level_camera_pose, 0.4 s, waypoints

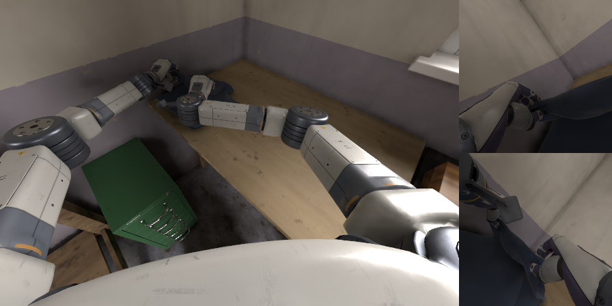R -111 381 587, 8 74 67, 5 -67 74, 2, tips 18 45 121, 18 63 126, 4 59 126, -13 53 122, -28 55 109. L -246 383 721, 24 71 67, -15 71 -69, 2, tips 22 -42 123, 28 -60 126, 3 -58 125, -12 -52 120, -28 -54 109. Base. Head -9 54. Camera 489, 0 81 59, 100 0 0
R472595397508574567505433574002t500500500i500500500m500500500r500500500l500500500 L439596430524571567485571431002t500500500i500500500m500500500r500500500l500500500 B500500500 E500500

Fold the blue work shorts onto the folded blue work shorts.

R474595397509574567506433574000t501528484i502475490m500489494r500501499 L441596431525571566484570431000t498468482i492522490m501510495r500501500 B500500507 E501500
